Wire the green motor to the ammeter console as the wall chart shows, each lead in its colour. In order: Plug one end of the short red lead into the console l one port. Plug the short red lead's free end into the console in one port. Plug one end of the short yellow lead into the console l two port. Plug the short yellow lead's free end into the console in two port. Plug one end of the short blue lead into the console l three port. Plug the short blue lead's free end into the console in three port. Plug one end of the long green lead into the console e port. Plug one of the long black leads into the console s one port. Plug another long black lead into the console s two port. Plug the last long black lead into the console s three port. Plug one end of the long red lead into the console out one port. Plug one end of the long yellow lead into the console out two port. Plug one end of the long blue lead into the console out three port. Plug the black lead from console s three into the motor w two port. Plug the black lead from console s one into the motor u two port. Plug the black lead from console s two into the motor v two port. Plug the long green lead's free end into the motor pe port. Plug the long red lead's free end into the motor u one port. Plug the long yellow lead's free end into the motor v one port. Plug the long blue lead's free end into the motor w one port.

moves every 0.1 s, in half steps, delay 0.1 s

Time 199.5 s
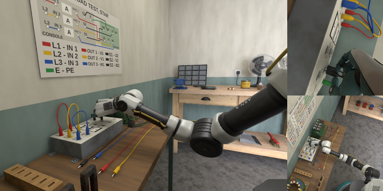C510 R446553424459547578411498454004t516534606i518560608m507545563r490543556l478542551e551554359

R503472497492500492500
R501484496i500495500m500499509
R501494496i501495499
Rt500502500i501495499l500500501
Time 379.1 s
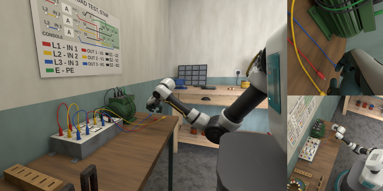C510 R518565468525587542414500551008t518530607i518563608m506543574r490540566l478539559e579563394

hold
hold
hold
R498498500
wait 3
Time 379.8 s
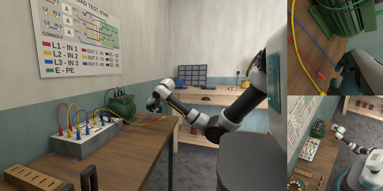C510 R518565468525587542414501551008t518530607i518563608m506543574r490540566l478539559e579563394

R499508496
R499522496502498500500
R501536496502496500500
R501542496504496501500
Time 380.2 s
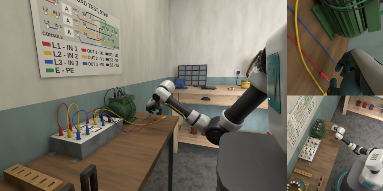C510 R518569468525587543413500550008t518530607i518563608m506543574r490540566l478539559e579564393

R501540496
R501530496
R500520498
R500512498t500504500i501495500
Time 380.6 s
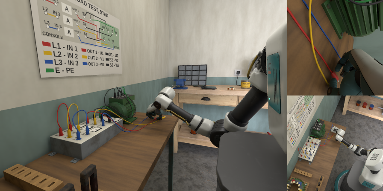C510 R518576467524586544413500549008t518530607i518563608m506543574r490540566l478539559e583566390

R500506498
R501508496i501495500
Rt500503500i500495500
Ri500495500
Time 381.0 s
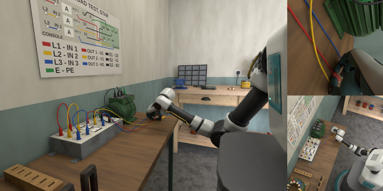C510 R517577468524586545413499549002t517534607i518559608m506543574r490540566l478539559e583566390

Rt501501500i500498500
Rt501502498i501497498m500500499
Rt501506496i501493496m500500497r500500497l501500497
R503504497t502511494i502489494
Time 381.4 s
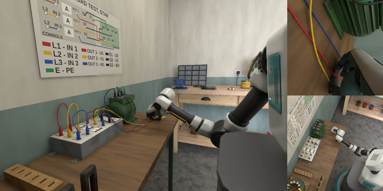C510 R517577468524586544413499549001t517534606i519557607m506543574r490540566l478539559e583566390

R503496497t503514493i503486493m500500497r500500497
R501482496498500500500m500500497r500500497l501501498
R499464496498502501500t502515492m500500497l501501498
R489444495494504507500t501512494i502489494m500500497r500500497l500500498
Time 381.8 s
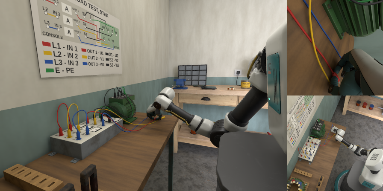C510 R517576467524587543413500549000t518534606i519556607m506543569r490540562l479540556e583566390

R480430491488508514500t500507497i501493497m500500497r500500497l500500498
R470422488483510520500m500500497l500500498
R462418488480512524500m500500497r500501497l500501498
R458420487477512525500t501507496m500500497l500501498
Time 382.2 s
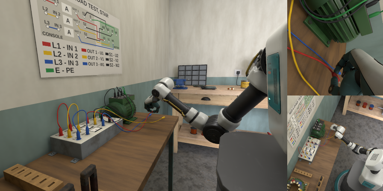C510 R512562466516593534416495554001t517534607i519556608m507543566r490540559l479540553e577562395

R458424487475514527500
R460428486475514527500
R460432486477514527500m500502499r500501499l500501499
R458438486477514527500
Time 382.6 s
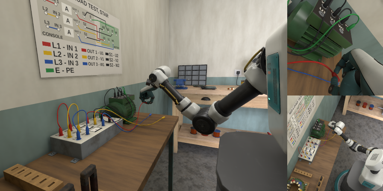C510 R503548463501599516423490563001t517534606i519556608m507544563r490541557l478541552e568555400

R458444487477514527500
R456448487476514529500r499502499
R458454486477514527500
R458458486477514527500
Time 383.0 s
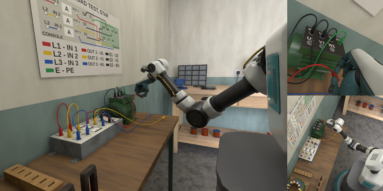C510 R492537460480598499434487574001t517534606i519556608m507545563r490543556l478542551e561547404

R458462486477514527500
R458466486477514527500
R458472486477514527500
R458476487477514527500
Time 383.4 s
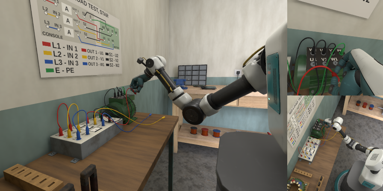C510 R484531457464592487442489581001t517534606i519556608m507545563r489543556l478542551e558545404

R456482485477514527500
R458488486477514527500
R456492485476512529500
R458496486477512527500
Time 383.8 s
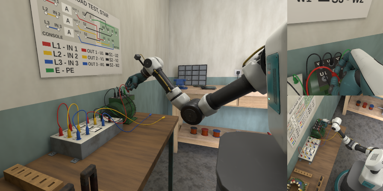C510 R473527454443578476454493588001t517534606i519556608m507545563r489543556l478542551e556545402

R460500486477514525500
R468500488483512520500
R478500490488508516500
R487498493494504509500
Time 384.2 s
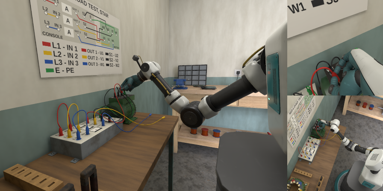C510 R466527452431567472461499592001t517534606i519556608m507545563r489543556l478542551e555547399

R495498495497502503500
hold
hold
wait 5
R505498505501500504500
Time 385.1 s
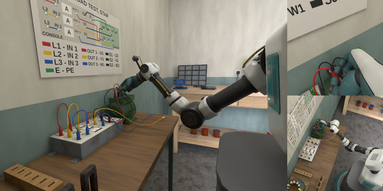C510 R465528452429564471462500593001t517534606i519556608m507545563r489543556l478542551e554547398

R509500513500500506500
R511502515502500509500
R507502512502500509500
R503508505
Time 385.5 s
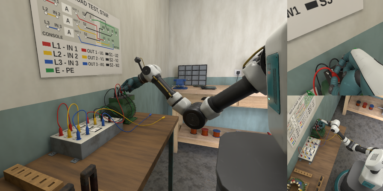C510 R466528455426561472462497593001t517534606i519556608m507545563r489543556l478542551e558548400

R500512498
R498508491
R498500485
R496496483
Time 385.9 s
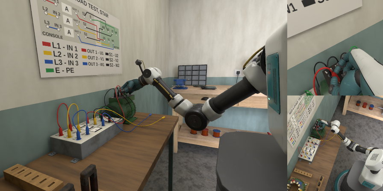C510 R466531455425560472462496592001t517534606i519556608m507545563r489543556l478542551e559550400

R496496483
hold
hold
hold
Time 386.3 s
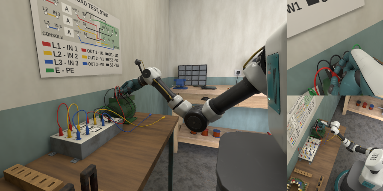C510 R465531452425560472462496593001t517534606i519556608m507545563r489543556l478542551e558551398

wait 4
R503496495
R505496495
R503498497
R500502498
R496504499
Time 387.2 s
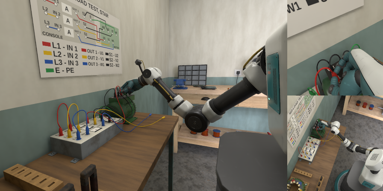C510 R466531452425560472462496593001t517534606i519556608m507545563r489543556l478542551e559551398

R496504499
R498502500
R500502498
R506504500501500496500t501509496i502492496
